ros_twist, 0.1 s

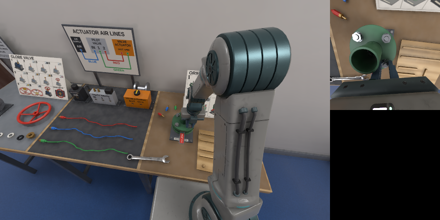R 445 89 130, 0 0 -100, 13 -99 0, 19. Base. Camera 1 161 741, 65 10 -75, 14 -99 0

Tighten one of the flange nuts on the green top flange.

twist: {linear: {x: 0.000, y: 0.000, z: 0.000}, angular: {x: 0.00, y: 0.00, z: 0.00}}
gripper: {position: 0.034}
cmd_vel: {linear: {x: 0.000, y: 0.000}, angular: {z: 0.00}}
